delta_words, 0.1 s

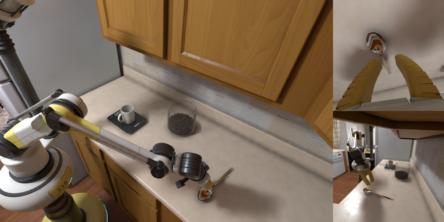R 187 778 450, 37 88 30, -62 -1 78, 36. Camera 859, 1 64 77, 100 -2 0

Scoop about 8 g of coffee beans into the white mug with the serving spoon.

R right 23 down 2 near 14 ccw 2 tipright 2 close 1
